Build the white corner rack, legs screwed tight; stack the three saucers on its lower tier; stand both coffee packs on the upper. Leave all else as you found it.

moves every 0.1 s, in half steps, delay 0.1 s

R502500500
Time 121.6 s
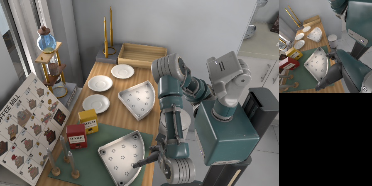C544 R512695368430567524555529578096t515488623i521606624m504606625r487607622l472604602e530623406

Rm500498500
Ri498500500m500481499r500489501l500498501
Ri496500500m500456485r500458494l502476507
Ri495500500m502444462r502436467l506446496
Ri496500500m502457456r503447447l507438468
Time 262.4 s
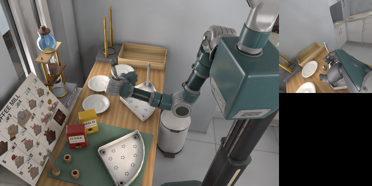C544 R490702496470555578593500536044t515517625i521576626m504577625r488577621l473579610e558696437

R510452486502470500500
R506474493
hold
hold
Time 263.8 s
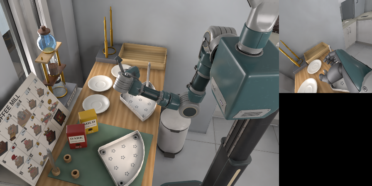C544 R491695493457555572586500551044t515517625i521576626m504577625r488577621l473579610e566697438

R507504522500458500500t500503500i500497500m500497500r500499500l500501500
R507506522500456500500t500506499i500497500m500498500r500499500l500499500e577498563
R503516519502458500500t501513497i500494499m500496499e578490584
R502528515502464500500t500501500i500499500m500499500e572482591
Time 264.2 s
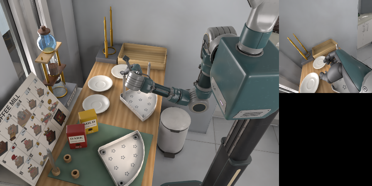C544 R490697497436554555565500576031t515526624i521571625m504574625r488574621l473576609e582697451

R502540509500478500500t500495501i500502500m500499500e548482570
R501544502500490500500t499490502i500504501e527488538
R500544498t498493500e514496510
R501538496t499497500e509500498
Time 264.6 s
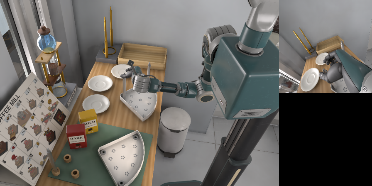C544 R490704499431554548557500582036t516522624i521572625m504573625r488573621l473575609e589695460

R503524497t500499500
Rt500501500
hold
hold
hold
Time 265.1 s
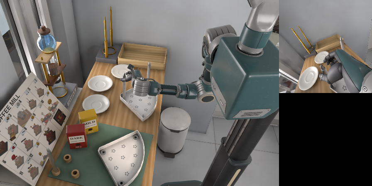C544 R490709498431554548557500582037t515521624i521573626m504573625r488573621l473575609e590695460

hold
R500498498
R499498498
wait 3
R497500489t500505500i500494500m500496500r500496500l500495500
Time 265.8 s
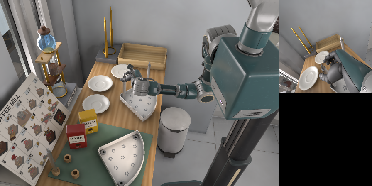C544 R490709498431554548557500582037t515521624i521573626m504573625r488573621l473575609e589695460

R490500481
R492498483i500494500m500495500r500496500l500495500
Rt500504500i500494500m500495500r500496500l500495500
Rt500504500i500494500r500496500l500495500
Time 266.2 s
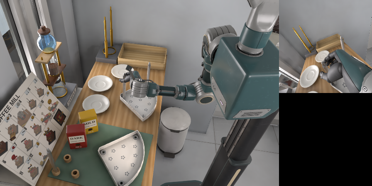C544 R488709496431554548557500582027t515525624i521567626m504568625r488569621l473570609e588696458

R502500499i500494500m500495500r500496500l500495500
Rt500504500i500494499m500495500r500496500l500495500
Rt500504500i500494500r500496500l500495500
Rt500504500i500494500m500495500r500496500l500495500
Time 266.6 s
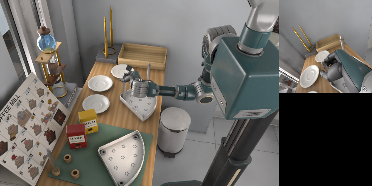C544 R488709496431554548557500582016t515530624i521559625m504562625r488564621l472564609e588696458

Rt500504500i500495500m500495500r500496500l500495500
Rt500504500i500494500m500495500r500496500l500495500
Rt500504500m500501500r500496500l500495500
Rt500505500r500496500l500495500
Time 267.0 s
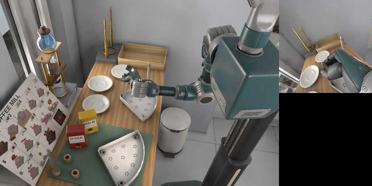C544 R488709496431554548557500582008t515534624i521554626m504559626r488559621l472557609e588696458

Rt501514495i499489495m500495498r500492500l500494500
Rt503528487i498481491m501490496r500492500
Rt505539478i497475487m501487495r501494498
R503500497500502500500i498480490r501492496
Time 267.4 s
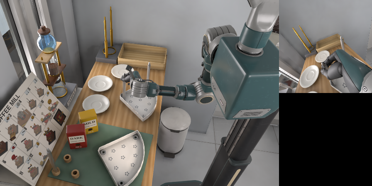C544 R488709496431554548557499582002t516536624i521550625m504557625r487555623l472551609e588696458

R507502496500504502500r502491496
R510504494500504502500t504536480m500489495r501492497
R510508494500508502500
R508510494498518500500
